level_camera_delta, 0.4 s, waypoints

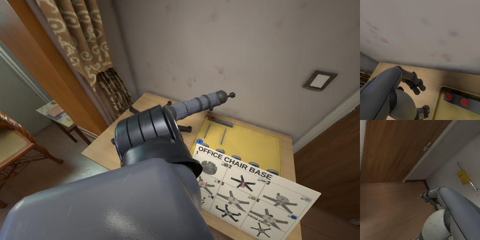R 490 237 -245, 0 100 0, 95 0 32, 96, tips 15 -12 123, 21 106 124, 4 106 125, -13 107 122, -28 104 102. L 181 631 651, -1 100 0, 38 0 -93, 28, tips 15 -25 124, 24 -68 125, 6 -68 125, -10 -40 66, -21 -39 60. Base. Head 72 48. Camera 735, 0 74 67, 100 0 0

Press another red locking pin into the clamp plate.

R500500500500500500500 L571522496501505500500t500500500i501500501r500500500l500500500 B500500500
